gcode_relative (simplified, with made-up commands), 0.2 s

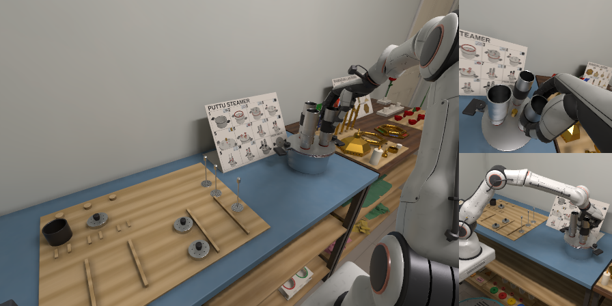R 545 -514 230, 11 20 -97, 87 -50 0, 54, tips 21 28 177, 34 103 178, 9 103 178, -15 61 79, -31 60 72. Base. Camera 79 341 571, 70 -51 -50, -58 -82 2

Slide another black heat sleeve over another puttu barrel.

G91 G1 X0.0 Y0.0 Z0.0 A0.0 B0.0 C0.0 S55.8
M100 (thumb) 0.0 -3.1 0.0
M100 (index) 0.2 3.2 0.3
M100 (middle) 0.5 3.3 0.2
